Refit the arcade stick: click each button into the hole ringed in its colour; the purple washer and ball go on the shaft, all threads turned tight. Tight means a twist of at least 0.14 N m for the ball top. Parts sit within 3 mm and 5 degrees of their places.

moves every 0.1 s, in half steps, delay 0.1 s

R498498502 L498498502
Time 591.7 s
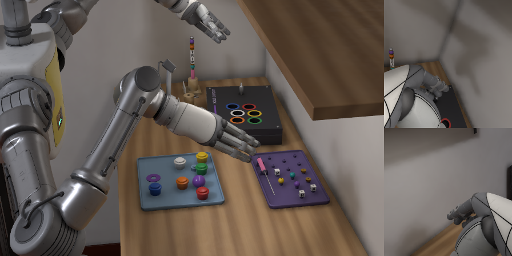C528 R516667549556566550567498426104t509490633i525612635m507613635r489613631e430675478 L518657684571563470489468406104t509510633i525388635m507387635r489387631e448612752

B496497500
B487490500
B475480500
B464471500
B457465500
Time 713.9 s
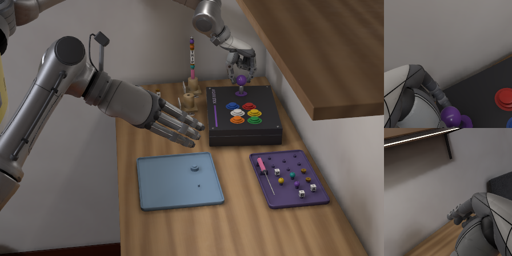C528 R487642522556566550567498426104t509490633i525612635m507613635r489613631e401650450 L534705712499600500402499482017t515472634i517427635m507453569r489455561e431621728

L498498500498460500500t500500499i500499500r500501501
L498498500500432500500t500501500i500499500
L498498500500406500500i500499500
L500498502502392500500t499504501i500496500
L500496502502386500500t500502500i500495500
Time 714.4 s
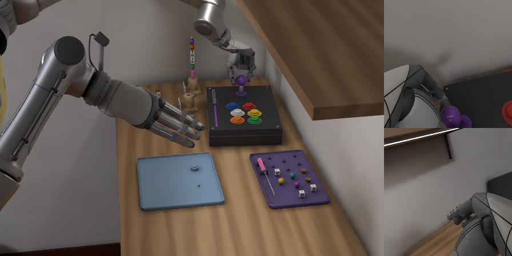C528 R487642522556566550567498426104t509490633i525612635m507613635r489613631e401650450 L533705713500600499417499444020t515474634i516424636m507453571r489455563e436616721

L498498501501386502500t500502500i500496500m500500503r500500502
L498498501501386502500t500501500i500499500m500500505r500501505
L498500500501396502500t501496500i500506499m500500508r500501508
L497498497501412502500t501495500
L494500499501440502500i500506500r500500504
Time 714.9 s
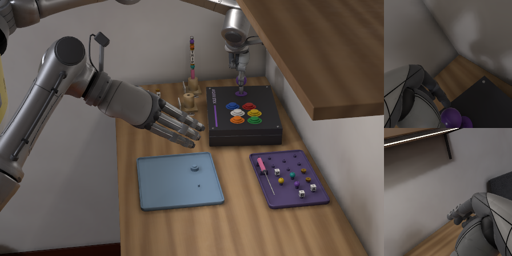C528 R487642522556566550567498426104t509490633i525612635m507613635r489613631e401650450 L534705713501600499501499400023t514476634i516421636m507453576r489457567e452624699

L494500499501472502500t500501500i500504500
hold
Lt500498500
Lt501492499i501506499m500500499r500500498
Lt501493499m500500496r500500497
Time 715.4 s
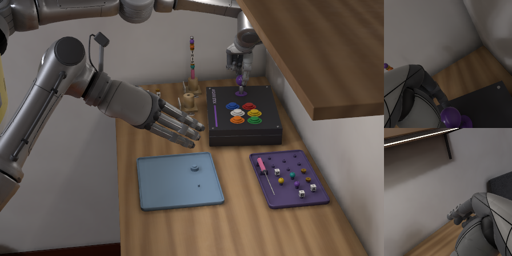C528 R487642522556566550567498426104t509490633i525612635m507613635r489613631e401650450 L534705713500600500527500404019t514475634i516426635m507453580r489457571e456632688

Lt500494499r500500497
L494498501t500495499m500500497r500500497
Lt500495499i500506499m500500497r500500497
Lt500495499m500500497r500500497
Lt500494499m500500497r500499497
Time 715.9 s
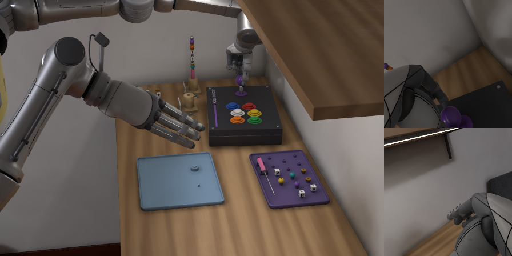C528 R487642522556566550567498426104t509490633i525612635m507613635r489613631e401650450 L534705713500600500527500404017t515473634i517427635m507453575r489456567e456631688

Lt500493499i500507499m500499497
L494498501500504500500t501492498i501509498r500499498
L496498501500526498500t501491498i501510497m500499497r500499498
L496498501500554498500t500490498i501511497m500499497r500499498
L496498501498582500500t501489498r500499498
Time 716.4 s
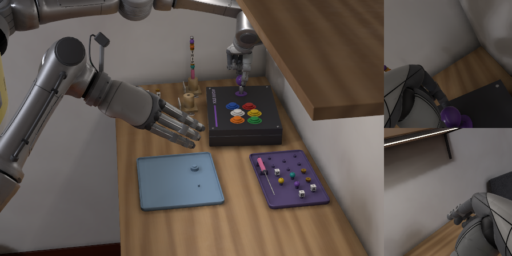C528 R487642522556566550567498426104t509490633i525612635m507613635r489613631e401650450 L534705713500600500520500402017t515473634i516427635m507452571r489455563e455629692

L496496501498602500500t501489498r500499498e451438585
L496496499498612500500t501489498
L496496499498614500500t500489497i502511497m500500499
L496498501499614498500t500490498
L496498499499610498500t500491498
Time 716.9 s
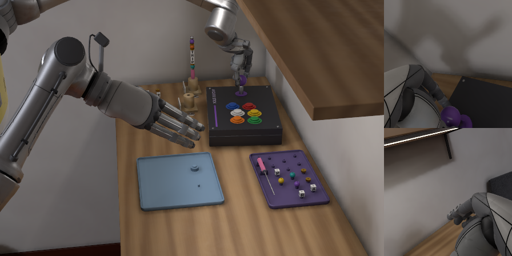C528 R487642522556566550567498426104t509490633i525612635m507613635r489613631e401650450 L534705712499600500438499422017t515472634i516427635m507451568r489454561e442615713

L496496501499596498500t500491498
L498496501499574498500t500494498i502509498
L498496501499542498500t500498500i501503500
L498496501499510498500t500501500i500499500
L498496500498476500500
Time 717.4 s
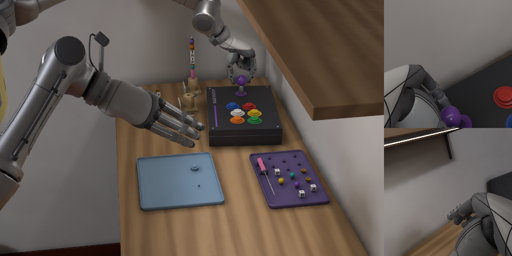C528 R487642522556566550567498426104t509490633i525612635m507613635r489613631e401650450 L533705712499600501401499484017t515472634i517426635m507451568r489454561e430621728

L498498500498446500500i500499500
L498498500498418500500t500501500i500499500
L500498502500398500500t500503500i500498500e564470420
L500496502502388500500i499497500
L500496500504386501500t500503500m500500501r500500501
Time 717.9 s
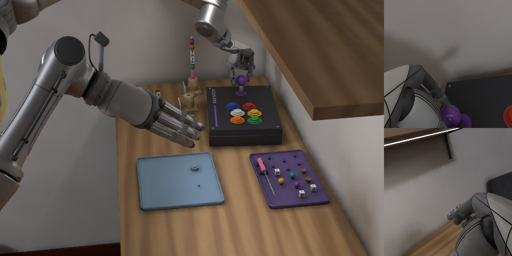C528 R487642522556566550567498426104t509490633i525612635m507613635r489613631e401650450 L533705713500600498423499436021t515474634i517423636m507451568r489454561e438615719

L498498501503386503500t500502500i500499500m500501506r500502505
L498498501501390502500t500498500i500503500m499502513r500503511
L496500499501404502500t501495500i501506500
L496500499501426502500i500506500
L494500499501458502500t500501500i500506500
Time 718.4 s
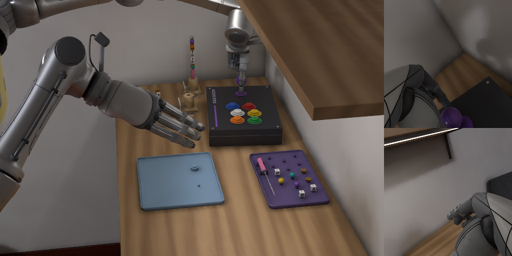C528 R487642522556566550567498426104t509490633i525612635m507613635r489613631e401650450 L534705713501600499509499400021t514475634i516423636m507453579r489457570e453624696

L494500501500484500500i500506500
Lt500497500i500505499
L496498501t501491499i501508498m500500497r500500498
L498498500500506500500t501487497i501511496r500500497
L498498500500528500500t501492498i501508498m500500496r500500497
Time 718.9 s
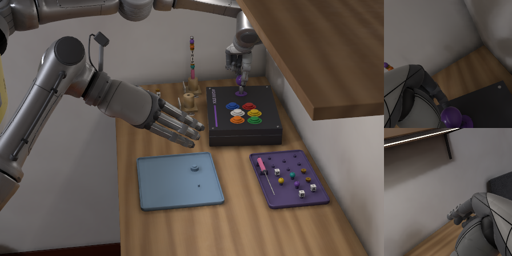C528 R487642522556566550567498426104t509490633i525612635m507613635r489613631e401650450 L533705713500600500528500404018t514474634i516427636m506453580r489457571e456630689

L498498500500554500500t500496499i501505499m500500497r500500497
L496496501500582500500t500497500i501506499m500500497r500500497
L496496501500602498500t500496500m500500497r500500497
L496496499499610498500t500494499i501508498m500500497r500499497
L497496497498612500500t500493498i501508498m500500497r500499497
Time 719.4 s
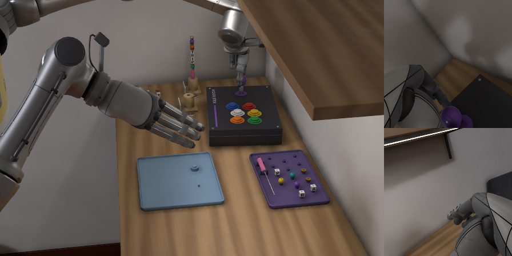C528 R487642522556566550567498426104t509490633i525612635m507613635r489613631e401650450 L534705713500600501473501404017t515473634i516427636m507453574r489457566e448618704

L498496500498610500500t500493498i501510497m500500497r500499497
L498498500498608500500t500492498i502513497m500500497r500499497
L496496499499594498500t500492498m500499497
L498494500499576498500t500493499i502511498
L498494500497544497500t500498500i500504499m500500501r500500501
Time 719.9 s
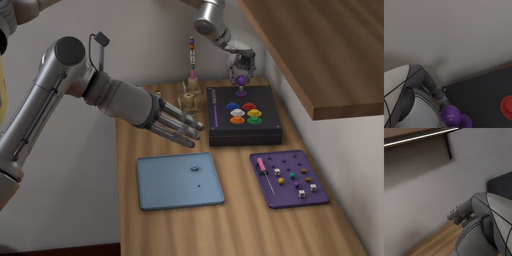C528 R487642522556566550567498426104t509490633i525612635m507613635r489613631e401650450 L533705713499600501406499466016t515472634i516426635m507453570r489455562e433618725

L498494500497514497500t500501500i499500500
L497496497498478500500i500499500
L497498497498448500500t500501500i500499500e534462461
L498500500500420500500t500501500i500499500
L499498504501398502500t500503500i500498500
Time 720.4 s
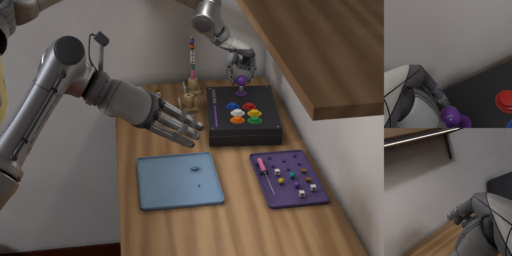C528 R487641522556566550567498426104t509490633i525612635m507613635r489613631e401650450 L533705712500600499405500469019t515473634i516424636m507453570r489455563e432618725

L499498504501388502500i500498500
L500498502502384500500
L498498501504384501500t500501500m500500504r500501504
L498498501503388503500t500499500i500504499m500500510r500502509
L498498501501402502500t501496500i501507499
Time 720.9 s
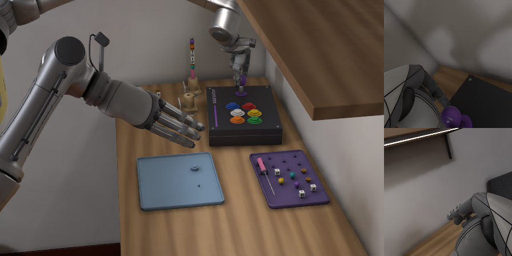C528 R487642522556566550567498426104t509490633i525612635m507613635r489613631e402650450 L534705713501600499471499404023t514476634i516421636m507453571r489455563e447617706

L496500499501422502500i500506500
L494500499501454502500t500500501i500504500
L494500499502482500500t500499500i499500500
Lt500496499i501506498m500500499r500500499
L494500501500500500500t500491498i501509498m500500496r500500497
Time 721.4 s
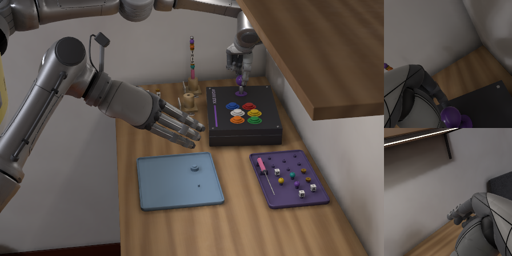C528 R487642522556566550567498426104t509490633i525612635m507613635r489613631e401650450 L534705713500600500527500404019t514475634i516426636m507453580r489457571e456631688

L496500501500504500500t501489497i502511497
L496498501500524500500t500490498m500500496r500500497
L496498501500552500500t500490498i501511498m500500497r500500497
L496496501500580500500t500491498m500500497r500500497
L498496501498600500500t500490498m500500497r500500497
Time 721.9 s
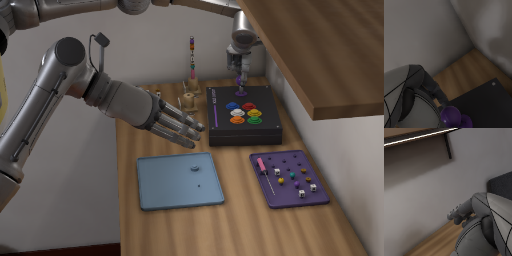C528 R487642522556566550567498426104t509490633i525612635m507613635r489613631e401650450 L534705713500600500510500400017t515472634i517427635m507453575r489457567e454625695

L496498499498610500500
L496498499499614498500t500490498m500500497r500499497
L496496499499612498500t500490498m500500497r500499497e440490583
L496498499498608500500t500491498m500500497
L496498499498596500500t500491498m500499497r500499498
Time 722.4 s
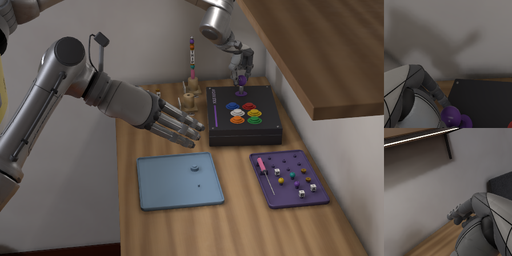C528 R487642522556566550567498426104t509490633i525612635m507613635r489613631e401650450 L534705713499600501425500434016t515472634i516426636m507453571r489456563e439614717

L498496501497578497500t500493499i502510498
L498496501497548497500t500497499i501505499m500500501r500499500
L498496501t500501500i501500500r500501501
L498498500498482500500i500499500r500501501
L498498500498450500500i500499500
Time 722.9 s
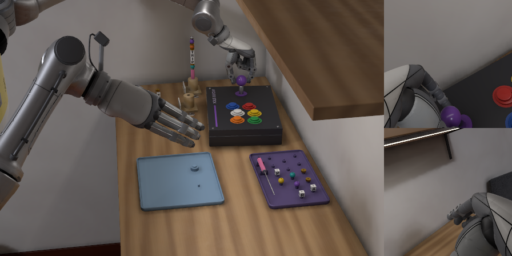C528 R487642522556566550567498426104t509490633i525612635m507613635r489613631e401650450 L533705712500600500401500485017t515472634i516425636m507452569r489455562e430621728

L499498498500422500500t500501500
L500498500502400500500t500502500i500498500e564466418
L500496502502388500500t500504500i500496500
L499496504502386500500
L497498503503386503500m500501504r500500504
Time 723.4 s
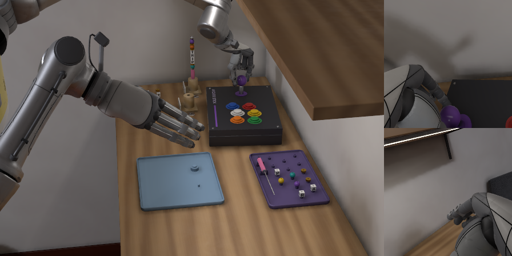C528 R487642522556566550567498426104t509490633i525612635m507613635r489613631e401650450 L533705712500600498434499425021t514475634i516422636m507453570r489456562e441613714

L498498501503386503500t500499500i500503499m500500510r500501509
L498498500501400502500t501496500i500507499
L496500499501420502500i500506500
L494500499502452500500t501496500i500504500
L494500499502480500500t500502500i500504500
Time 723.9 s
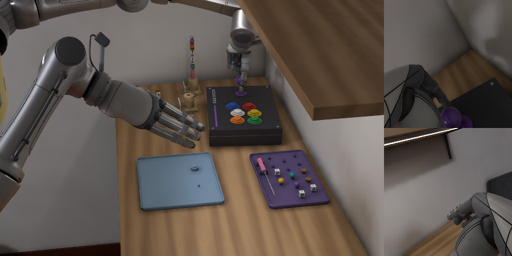C528 R487642522556566550567498426104t509490633i525612635m507613635r489613631e401650450 L534705713500600499519499402019t514474634i516425635m507453579r489457571e455627692

Lt500499500i500504499
Lt500495499i501508498m500500499r500499499
L496498501500502500500t501489498i502511497m500500496r500500497
L498498501500522500500t500491498i501509498
L498496500500550500500t500495499i500505499m500500497r500500497
